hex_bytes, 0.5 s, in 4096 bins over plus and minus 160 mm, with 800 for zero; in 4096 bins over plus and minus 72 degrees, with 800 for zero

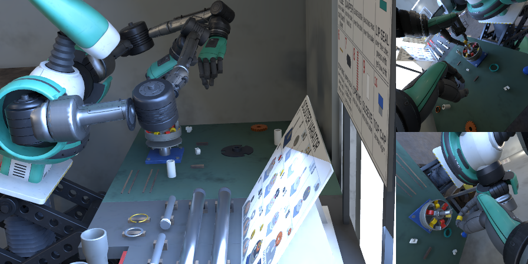R -133 460 1668, -2 95 30, -100 0 -6, 2, tips 15 34 124, 16 57 126, 7 45 62, -10 42 56, -22 41 51. L 1 454 1796, 1 100 0, 41 -1 91, 7, tips 15 -31 124, 16 -63 125, 6 -43 74, -10 -41 66, -21 -39 60. Base. Camera 626, -2 32 95, 100 7 0

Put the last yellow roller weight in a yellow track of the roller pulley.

8788C2A137538085CBFFF800800800800800800800800800800800800800800800800800800800800800ECB800800800800800800800800800800800800800800800800800800
